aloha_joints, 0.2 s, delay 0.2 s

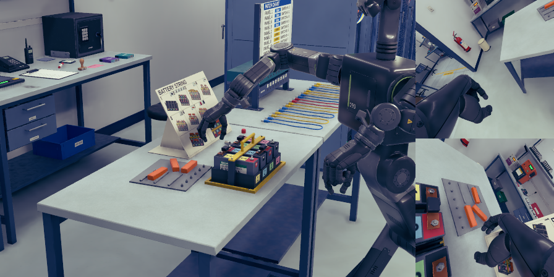R joints 98 79 -112 117 49 -57 53, 438 -398 111, -1 -15 -99, 100 -6 0, 50, tips 15 14 125, 24 79 125, 7 80 126, -10 40 66, -21 40 59. L joints 134 96 -127 128 75 -65 26, 365 370 202, 0 0 -100, -99 17 0, 6, tips 16 -32 124, 16 -62 126, 6 -43 74, -10 -40 66, -22 -39 59. Torso joints 374. Base. Camera 1124 1567 792, -30 -90 -31, -95 32 0
[2.341, 1.682, -2.212, 2.236, 1.316, -1.128, 0.458, 0.06, 0.016, -0.032, 0.124, 0.016, -0.062, 0.126, 0.006, -0.043, 0.074, -0.010, -0.040, 0.066, -0.022, -0.039, 0.059, 1.709, 1.380, -1.957, 2.037, 0.854, -0.995, 0.928, 0.52, 0.015, 0.014, 0.125, 0.024, 0.079, 0.125, 0.007, 0.080, 0.126, -0.010, 0.040, 0.066, -0.021, 0.040, 0.059, 0.374, 0.000, 0.000, 0.000]

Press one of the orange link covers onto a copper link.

[2.343, 1.681, -2.210, 2.235, 1.320, -1.130, 0.457, 0.06, 0.015, -0.032, 0.124, 0.016, -0.062, 0.126, 0.006, -0.043, 0.074, -0.010, -0.040, 0.066, -0.021, -0.039, 0.059, 1.627, 1.064, -1.963, 1.752, 0.833, -1.118, 1.493, 0.52, 0.015, 0.014, 0.125, 0.024, 0.079, 0.125, 0.006, 0.080, 0.126, -0.010, 0.040, 0.066, -0.021, 0.040, 0.060, 0.373, 0.000, 0.000, 0.000]
